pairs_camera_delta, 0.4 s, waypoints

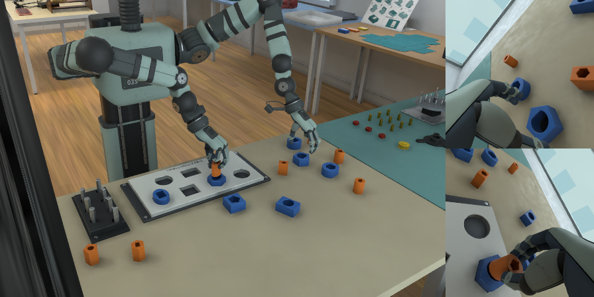R -19 42 1189, -1 87 48, 87 25 -43, 20, tips 13 23 105, 20 55 105, 5 55 105, -8 36 48. L 260 -10 1325, -2 87 49, -73 -35 59, 69, tips 13 1 104, 20 -80 105, 5 -80 105, -8 -34 55. Base. Camera 698, 1 -87 -49

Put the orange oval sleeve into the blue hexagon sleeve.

R: position x=+0 y=+0 z=-1 rotation rx=-0.3 ry=-0.3 rz=-0.3 grip=-15 thumb thumb_x=+0 thumb_y=+6 thumb_z=-1 index index_x=-1 index_y=-5 index_z=-1 middle middle_x=+0 middle_y=-4 middle_z=-1 ring ring_x=+0 ring_y=+0 ring_z=+0 | L: position x=+4 y=-1 z=+1 rotation rx=+0.1 ry=+0.3 rz=-0.2 grip=-1 thumb thumb_x=-1 thumb_y=+0 thumb_z=+0 index index_x=+0 index_y=+0 index_z=+0 middle middle_x=+0 middle_y=+1 middle_z=+0 ring ring_x=+0 ring_y=+0 ring_z=-1 | base forward=+0 left=-1 turn_left=+0.0
